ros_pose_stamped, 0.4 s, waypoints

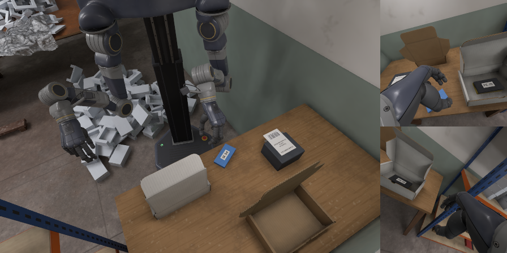R 419 -317 1032, 15 13 -98, 95 24 18, 46, tips 15 16 124, 23 77 125, 6 78 125, -10 40 66, -21 39 59. L 421 117 1009, 26 -32 -91, -84 -53 -5, 43, tips 15 -18 125, 24 -75 125, 6 -76 126, -10 -40 66, -21 -39 60. Base. Camera 845 43 1643, -61 2 -79, 14 99 -8
right_pose: {position: {x: 0.4193, y: -0.3175, z: 1.0323}, orientation: {x: 0.609, y: 0.787, z: 0.096, w: 0.019}}
right_gripper: {position: 0.0462}
right_thumb: {thumb_x: 0.0148, thumb_y: 0.0163, thumb_z: 0.1243}
right_index: {index_x: 0.0234, index_y: 0.0772, index_z: 0.1252}
right_middle: {middle_x: 0.0063, middle_y: 0.0778, middle_z: 0.1253}
right_ring: {ring_x: -0.0097, ring_y: 0.0402, ring_z: 0.0656}
right_little: {little_x: -0.0214, little_y: 0.0392, little_z: 0.0594}
left_pose: {position: {x: 0.4214, y: 0.1167, z: 1.0089}, orientation: {x: 0.854, y: -0.476, z: 0.194, w: 0.080}}
left_gripper: {position: 0.0429}
left_thumb: {thumb_x: 0.0147, thumb_y: -0.0177, thumb_z: 0.1247}
left_index: {index_x: 0.0241, index_y: -0.0754, index_z: 0.1252}
left_middle: {middle_x: 0.0062, middle_y: -0.0757, middle_z: 0.1256}
left_ring: {ring_x: -0.0097, ring_y: -0.0404, ring_z: 0.0662}
left_little: {little_x: -0.0209, little_y: -0.0395, little_z: 0.0596}
base: {forward: 0.0000, left: 0.0000, turn_left: 0.000}

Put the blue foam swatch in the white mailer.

right_pose: {position: {x: 0.4193, y: -0.3161, z: 1.0329}, orientation: {x: 0.609, y: 0.787, z: 0.096, w: 0.019}}
right_gripper: {position: 0.0465}
right_thumb: {thumb_x: 0.0149, thumb_y: 0.0158, thumb_z: 0.1238}
right_index: {index_x: 0.0234, index_y: 0.0774, index_z: 0.1252}
right_middle: {middle_x: 0.0062, middle_y: 0.0779, middle_z: 0.1246}
right_ring: {ring_x: -0.0097, ring_y: 0.0402, ring_z: 0.0650}
right_little: {little_x: -0.0208, little_y: 0.0391, little_z: 0.0588}
left_pose: {position: {x: 0.4226, y: 0.1531, z: 0.9747}, orientation: {x: 0.901, y: -0.422, z: 0.095, w: 0.039}}
left_gripper: {position: 0.0717}
left_thumb: {thumb_x: 0.0147, thumb_y: 0.0004, thumb_z: 0.1247}
left_index: {index_x: 0.0241, index_y: -0.0936, index_z: 0.1252}
left_middle: {middle_x: 0.0062, middle_y: -0.0939, middle_z: 0.1256}
left_ring: {ring_x: -0.0098, ring_y: -0.0397, ring_z: 0.0660}
left_little: {little_x: -0.0215, little_y: -0.0395, little_z: 0.0587}
base: {forward: 0.0001, left: 0.0006, turn_left: 0.000}
